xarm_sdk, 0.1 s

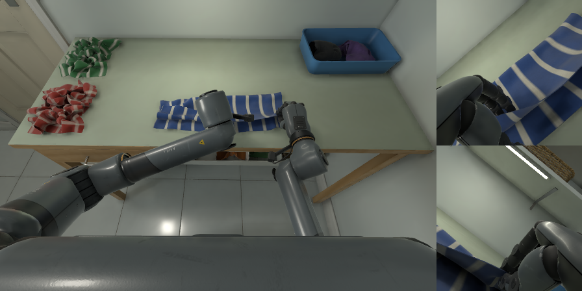R 540 -207 849, 71 3 -70, 70 3 71, 0, tips 17 35 123, 23 46 124, 6 47 124, -13 48 121. L 518 -4 825, -1 0 -100, -100 -1 1, 44, tips 17 -17 124, 26 -77 125, 6 -77 125, -15 -77 121. Base. Head 0 60. Camera 117 0 1369, 50 0 -87, 0 -100 0
right.set_servo_cartesian([540.1, -207.2, 849.2, 134.4, -0.1, 92.7])
right.set_gripper_position(0)
right.move_thumb(16.5, 35.3, 123.0)
right.move_index(23.4, 46.3, 123.5)
right.move_middle(5.6, 47.0, 124.3)
right.move_ring(-12.6, 47.6, 120.7)
left.set_servo_cartesian([518.5, -4.4, 825.0, 179.7, 0.1, -89.5])
left.set_gripper_position(388)
left.move_thumb(16.8, -16.6, 124.0)
left.move_index(26.2, -76.6, 124.8)
left.move_middle(5.6, -77.4, 124.7)
left.move_ring(-15.3, -77.0, 120.7)
base.move(0.0, 0.0, 0.0)
head.move(0.1, 60.2)

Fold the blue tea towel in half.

right.set_servo_cartesian([540.0, -207.1, 849.3, 134.4, 0.0, 92.7])
right.move_thumb(20.4, 62.1, 112.0)
right.move_index(22.5, 32.1, 116.5)
right.move_middle(5.6, 39.1, 120.0)
right.move_ring(-12.4, 47.6, 120.7)
left.set_servo_cartesian([518.6, 9.9, 824.4, 179.6, 0.2, -89.5])
left.set_gripper_position(385)
left.move_thumb(17.0, -16.7, 124.1)
left.move_index(26.6, -76.7, 124.8)
left.move_middle(5.6, -77.6, 124.6)
left.move_ring(-15.7, -77.0, 120.7)
